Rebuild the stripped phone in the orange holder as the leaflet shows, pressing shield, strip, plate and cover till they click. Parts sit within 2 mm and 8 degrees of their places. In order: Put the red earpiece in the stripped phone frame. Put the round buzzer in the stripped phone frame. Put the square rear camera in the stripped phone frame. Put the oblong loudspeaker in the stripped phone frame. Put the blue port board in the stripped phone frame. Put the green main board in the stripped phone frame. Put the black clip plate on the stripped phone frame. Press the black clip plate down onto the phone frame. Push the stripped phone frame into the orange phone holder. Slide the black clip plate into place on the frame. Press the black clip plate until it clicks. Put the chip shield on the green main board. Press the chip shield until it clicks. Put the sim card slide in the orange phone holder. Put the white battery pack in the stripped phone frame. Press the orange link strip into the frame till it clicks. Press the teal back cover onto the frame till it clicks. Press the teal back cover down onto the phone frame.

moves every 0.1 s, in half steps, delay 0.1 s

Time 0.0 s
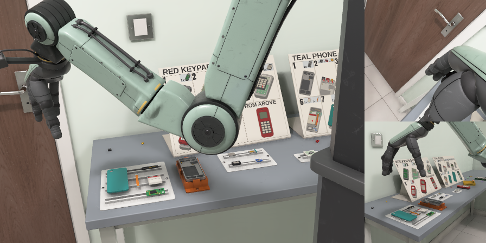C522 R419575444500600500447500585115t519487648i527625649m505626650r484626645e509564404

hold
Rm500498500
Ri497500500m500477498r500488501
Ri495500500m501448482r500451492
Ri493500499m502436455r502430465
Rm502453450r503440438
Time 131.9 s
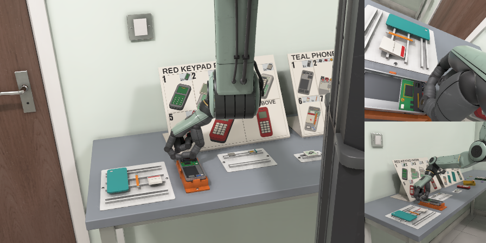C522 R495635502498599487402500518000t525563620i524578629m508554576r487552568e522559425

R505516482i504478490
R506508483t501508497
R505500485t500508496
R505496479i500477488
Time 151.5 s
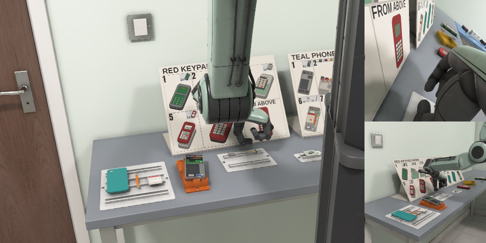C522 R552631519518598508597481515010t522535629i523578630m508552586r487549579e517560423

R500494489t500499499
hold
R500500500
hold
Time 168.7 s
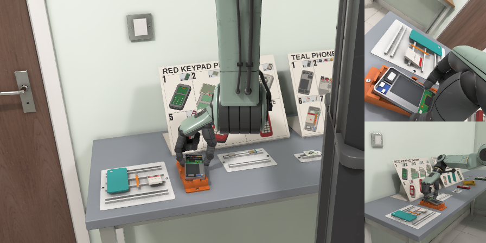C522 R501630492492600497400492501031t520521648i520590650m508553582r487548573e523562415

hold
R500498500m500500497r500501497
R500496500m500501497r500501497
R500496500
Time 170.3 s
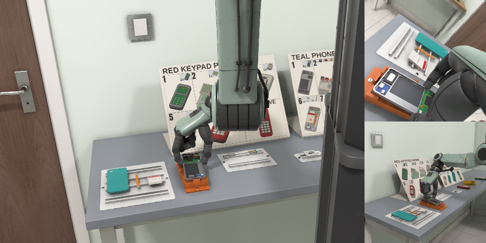C522 R499629491496600496401496490032t520521649i520590650m508554576r486552568e522562417

R493500498499490496500
R493500498500492497500
R496500498501494499500
R499500499
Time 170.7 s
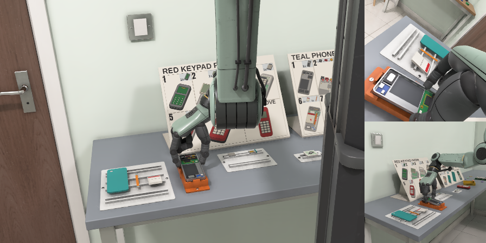C522 R497629491498600496402498483032t520521649i520590650m508554576r486552568e522561419

hold
hold
R500500500499500499500
hold
R500502500496498498500
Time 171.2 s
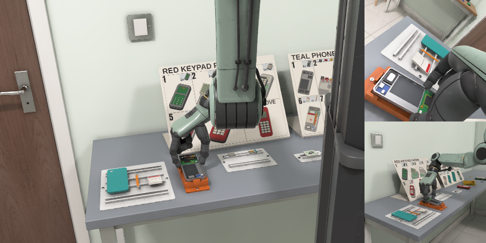C522 R497629491499600496402498482032t520521649i520590650m508554576r486552568e521561419

R500504500493500498500
R500504500493500498500
R500504500494500500500
R499504501494500500500
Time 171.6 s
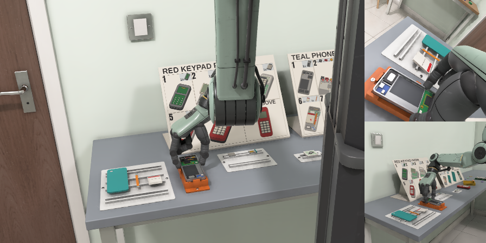C522 R497630491500600492402499482032t520521649i520590650m508554576r486552568e521560421

R499502501494500500500
R500502500496500498500
R500502500
R500502500
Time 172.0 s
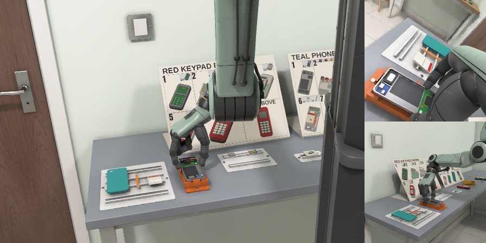C522 R497631491501599488402499482032t519521649i520590650m508554576r486552568e521559424

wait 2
Rt501508499i501492499
Rt500499500i500499500
R500500500i500501500
hold
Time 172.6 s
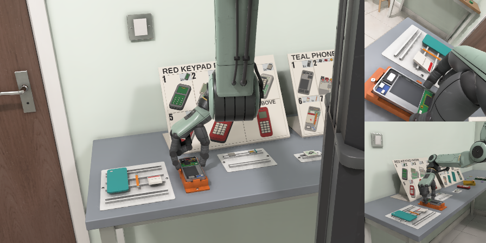C522 R497631491501599488402499482034t520519649i520591650m508554576r486552568e521559424

Rt500499500i500501500
Ri500501500
Rt500495500i500505500m500500501r500500501
Rt500494500i500506500m500499506r500498505
Rt500496500i500504500m500500507r500499506
Rt500499500m500500507r500499506
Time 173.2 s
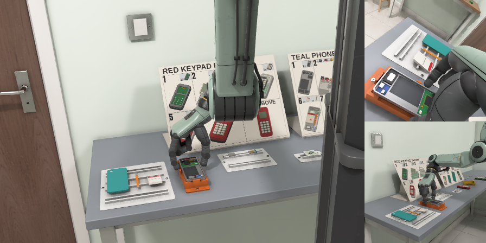C522 R497631491501599488402499482043t519513649i520597650m508554581r486550572e521559424

Rt500501500m500500507r501499506
Rm500499506r501498505
R500494500r501498504
R500482500m500499502
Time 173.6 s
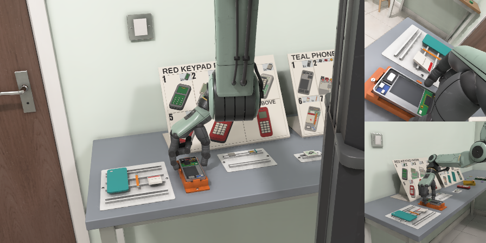C522 R497631491501599488402499482042t519514649i520597650m508553588r487549578e521559424

R500478500497504500500
R500482500497510500500
R500488500500518500500
R503492500500526500500
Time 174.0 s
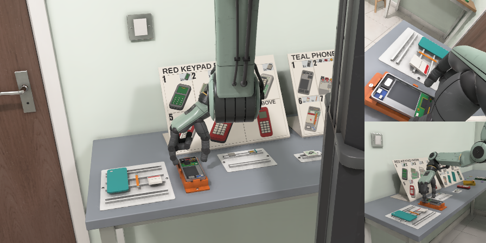C522 R497627491500599487401499487041t519514649i520597650m508552589r487548579e522560423

R504494502497532500500
R504494502497534500500
R503494503500536500500
R503496503500536500500
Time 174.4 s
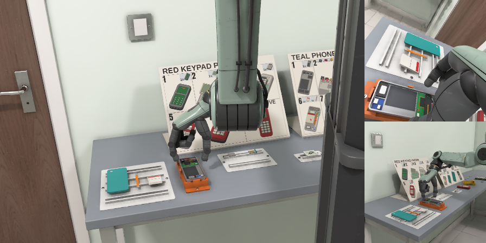C522 R498625491497599486401499512041t519514649i520597650m508552589r487548579e522562417

R504496504499534501500
R506498503499534501500
R504498502499536499500
R504498502499536499500
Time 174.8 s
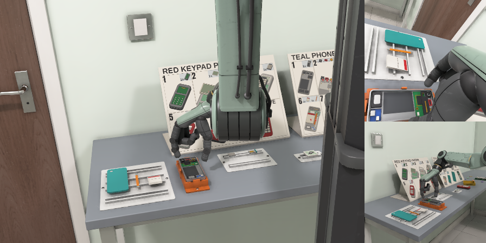C522 R499624492493599486409499541041t519514649i520597650m508552589r487548579e522564407

R503496503500534500500
R504496504499534501500
R506498503499534501500
R506498503500534500500
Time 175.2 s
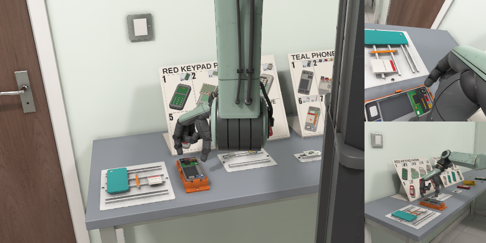C522 R499624493489599487421499561041t519514649i520597650m508552589r487548579e521565402

R504498502500536500500
R501498501499536501500
R503498503499534501500
R506498503500534500500
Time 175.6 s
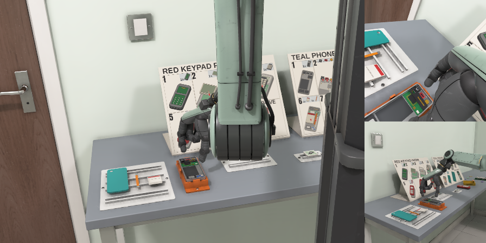C522 R500623494485598489440500580041t519514649i520597650m508552589r487548579e520566394

R506498503501536501500
R504498502501536501500
R504498502500534500500
R504498504500532500500
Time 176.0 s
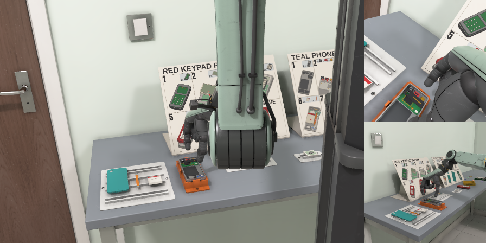C522 R501623495482598494467500595041t519514649i520597650m508552589r487548579e519566386

R503498503499530501500
R503498503499526501500
R503500503501520501500
R503500503501514501500
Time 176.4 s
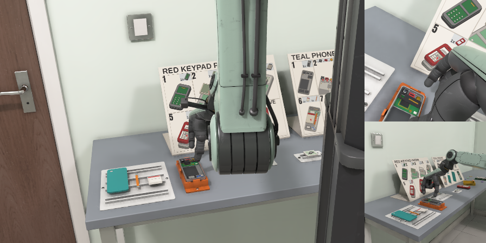C522 R502622496480598497485500599041t519514649i520597650m508552589r487548579e519565383

R503498500500510500500
hold
hold
hold
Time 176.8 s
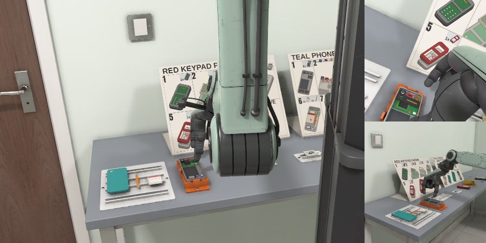C522 R502622496479598498491500600041t519514649i520597650m508552589r487548579e519565381

Ri500502500
Rt500494501i499508501
Rt500484501i500518501
Rt500477499i500523499
Rt500480498i501518498
Rt500488498
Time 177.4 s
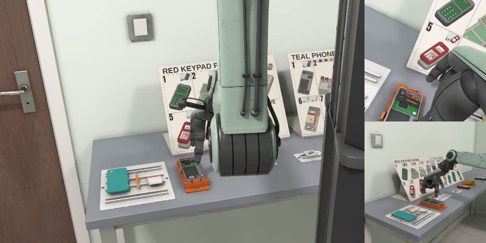C522 R502622496479598498491500600066t519499650i519616651m508552589r487548579e519565381

Ri500503499
hold
hold
hold
Rt500503501i500492502
